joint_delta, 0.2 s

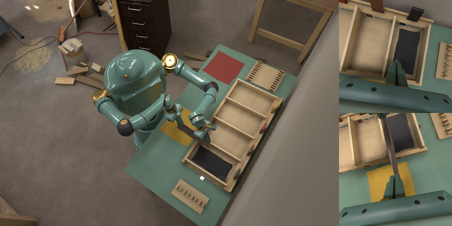R joints 117 -3 -100 110 99 -89 121, 406 116 999, 45 19 -87, 39 -92 0, 2. L joints 81 31 -60 98 102 -136 126, 589 194 998, 38 16 -91, 40 -92 1, 2. Torso joints 285. Base. Camera 989 -166 2396, -43 16 -89, 51 85 -9

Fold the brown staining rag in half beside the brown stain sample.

R500501500500500500500501 L500499500500500500501498 B503547499
